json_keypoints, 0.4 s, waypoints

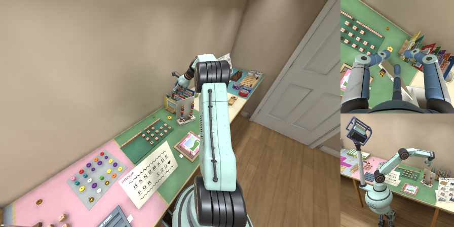R 517 -428 285, 49 18 -85, 11 -98 -14, 37, tips 0 -26 147, 23 13 147, -23 13 146. Base. Camera 28 151 741, 51 -54 -67, -73 -69 0
{"arm": {"points": [457.5, -448.7, 387.2, 513.8, -399.8, 289.0, 519.8, -455.7, 281.0], "thumb": [0.0, -26.4, 146.8], "index": [22.7, 13.4, 146.8], "middle": [-22.9, 13.1, 146.4]}, "base": [0.0, 0.0, 0.000]}

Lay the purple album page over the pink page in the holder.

{"arm": {"points": [457.6, -449.8, 386.9, 513.8, -400.7, 288.7, 519.9, -456.6, 280.6], "index": [22.5, 13.8, 146.7], "middle": [-22.4, 13.0, 146.3]}, "base": [-0.1, -51.1, -0.002]}
